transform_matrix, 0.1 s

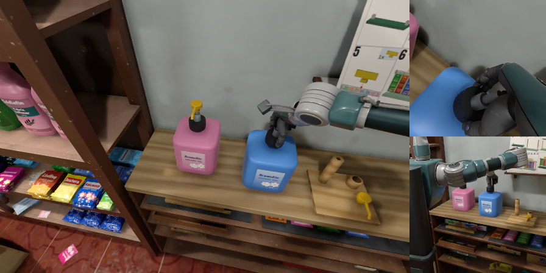R 580 -222 210, 0 1 -100, 100 -6 0, 52, tips 15 14 124, 24 81 126, 6 80 126, -9 40 64, -21 39 58. Base. Camera 135 -4 651, 71 1 -71, 1 -100 0
matrix: 0.057 0.998 -0.003 0.580 0.998 -0.057 0.007 -0.222 0.007 -0.003 -1.000 0.210; gripper: 0.052; thumb: 0.015 0.014 0.124; index: 0.024 0.081 0.126; middle: 0.006 0.080 0.126; ring: -0.009 0.040 0.064; little: -0.021 0.039 0.058
base: 0.000 0.000 0.000

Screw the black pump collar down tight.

matrix: 0.519 0.855 0.000 0.581 0.855 -0.519 0.009 -0.221 0.008 -0.004 -1.000 0.209; gripper: 0.037; thumb: 0.016 0.027 0.123; index: 0.023 0.071 0.125; middle: 0.006 0.070 0.124; ring: -0.010 0.040 0.061; little: -0.020 0.039 0.056
